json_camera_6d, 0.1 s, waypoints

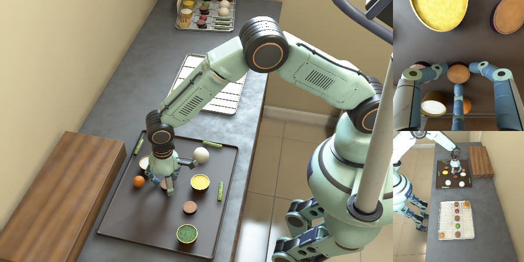R -93 162 1279, 2 68 73, -69 54 -48, 45, tips 0 -30 146, 26 15 146, -26 15 146. Base. Camera 1067, -1 -68 -73
{"arm": {"position": [-0.093, 0.162, 1.279], "rotation": [0.723, 0.494, -0.483, -0.691, 0.537, -0.484], "gripper": 0.045, "thumb": [0.000, -0.030, 0.146], "index": [0.026, 0.015, 0.146], "middle": [-0.026, 0.015, 0.146]}, "base": [0.000, 0.000, 0.000]}

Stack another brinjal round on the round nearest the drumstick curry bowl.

{"arm": {"position": [-0.093, 0.163, 1.279], "rotation": [0.723, 0.498, -0.479, -0.690, 0.541, -0.481], "gripper": 0.022, "thumb": [0.000, -0.024, 0.146], "index": [0.018, 0.011, 0.145], "middle": [-0.018, 0.011, 0.145]}, "base": [0.000, 0.000, 0.000]}
